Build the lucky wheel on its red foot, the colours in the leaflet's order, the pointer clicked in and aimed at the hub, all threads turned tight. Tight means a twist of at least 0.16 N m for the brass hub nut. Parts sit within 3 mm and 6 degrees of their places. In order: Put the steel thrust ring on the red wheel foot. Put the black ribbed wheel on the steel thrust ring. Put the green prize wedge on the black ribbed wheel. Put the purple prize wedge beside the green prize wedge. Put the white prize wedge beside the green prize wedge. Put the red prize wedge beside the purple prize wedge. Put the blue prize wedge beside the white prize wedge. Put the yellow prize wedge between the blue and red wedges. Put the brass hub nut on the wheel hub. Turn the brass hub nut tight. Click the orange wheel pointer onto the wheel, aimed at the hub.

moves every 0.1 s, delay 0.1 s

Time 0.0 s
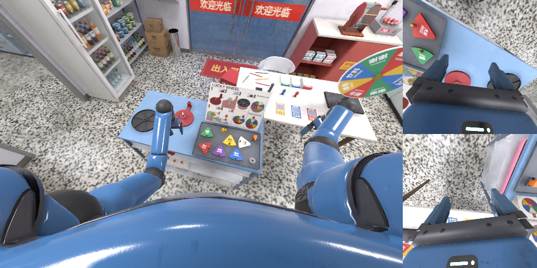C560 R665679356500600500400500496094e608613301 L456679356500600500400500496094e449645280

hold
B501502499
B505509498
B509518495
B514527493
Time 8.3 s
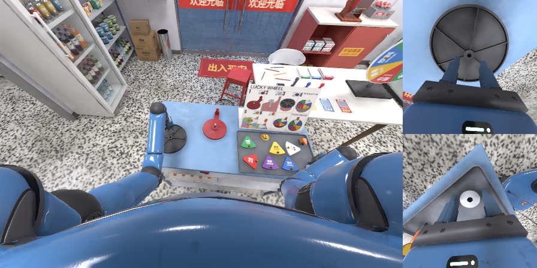C560 R661701308500600500449500414056e591642270 L446686359500600500410500457046e446645281

R500499500500500500460
R500500500500500500460
R500500500
R500499500500500500460
R500499500500500500460
hold
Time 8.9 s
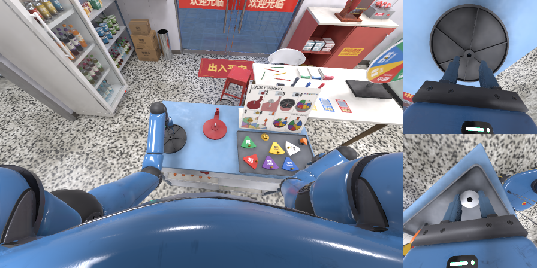C560 R661701308500600500449500414040e591642270 L446686359500600500410500457046e446645281

hold
R500493500
R500483500
R498470501
R494458502
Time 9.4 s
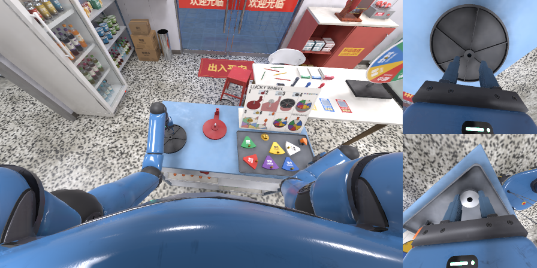C560 R661696309500600500449500414040e591642270 L446686359500600500410500457046e446645281

R482460508
R465472517
R453486524
R449495527
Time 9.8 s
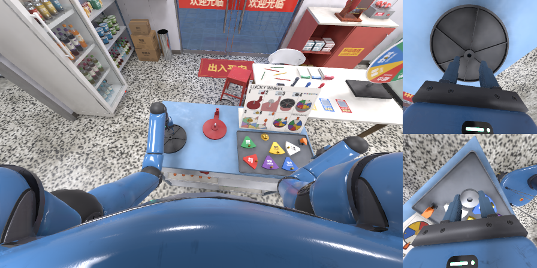C560 R650682314501600500449500414040e584644271 L446686359500600500410500457046e446645281

R447499527
R447500526501501500500
R447501526502501500500
R447501526502500500500
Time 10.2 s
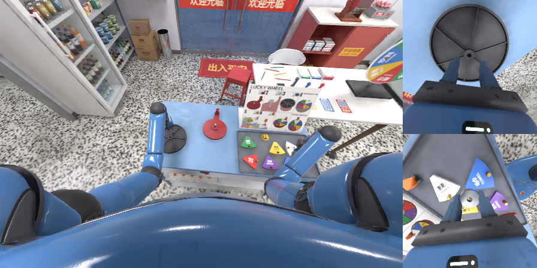C560 R627681325501600501448501414040e573648270 L446686359500600500410500457046e446645281

R447500526
R448500526501500500500
R448501527
R448500527501500501500
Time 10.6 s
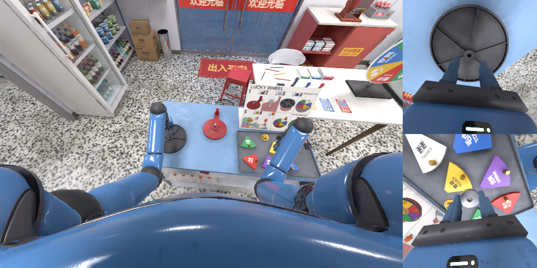C560 R605681337502600502449503414040e565649271 L446686359500600500410500457046e446645281

R447500527
R447500527500500502500
R448500527499500502500
R447500527
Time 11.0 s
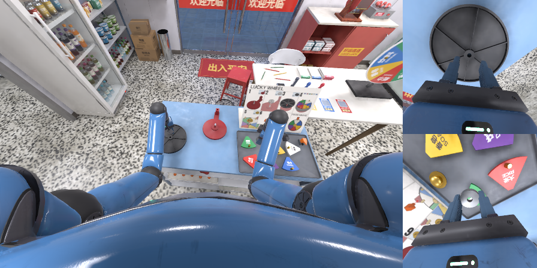C560 R582681348501600502448502414040e560649276 L446686359500600500410500457046e446645281

R447500527499500501500
R447500527498500501500
R448500527
R448500527
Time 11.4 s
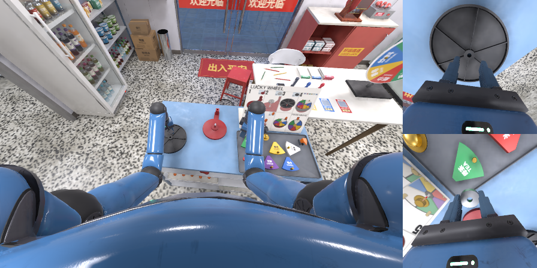C560 R559681360500600500449500414040e554645285 L446686359500600500410500457046e446645281

R448499527
R449499525
R452499524
R458499521
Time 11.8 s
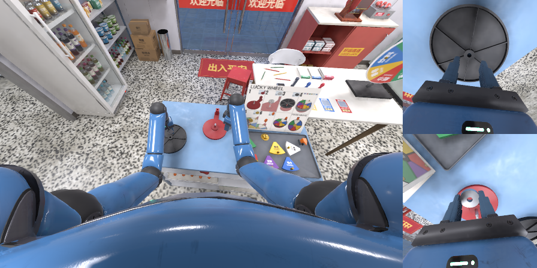C560 R536681371500600499449500414040e546640295 L446686359500600500410500457046e446645281

R466500517
R475503513
R485504508
R494503503
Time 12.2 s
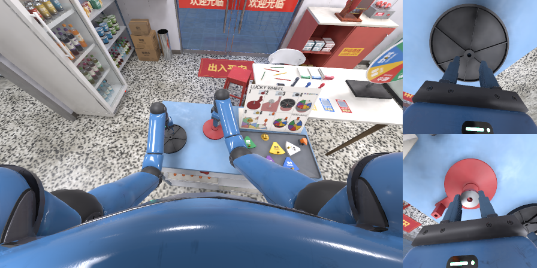C560 R523682378500600500449500414040e541635301 L446686359500600500410500457046e446645281

R499502500
R500501500
hold
hold
